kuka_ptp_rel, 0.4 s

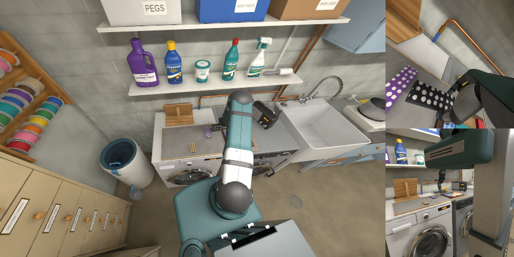R joints 28 65 93 -15 -6, 601 -268 85, -2 -5 -100, 92 -39 0, 25, tips 15 19 125, 15 73 125, 6 44 66. Torso joints 864. Base. Camera 12 152 958, 58 -17 -79, -28 -96 0

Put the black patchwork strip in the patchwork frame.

PTP_REL {A1 6.07, A2 6.25, A3 -14.50, A4 8.22, A5 -2.25}
GRIP(10.0)
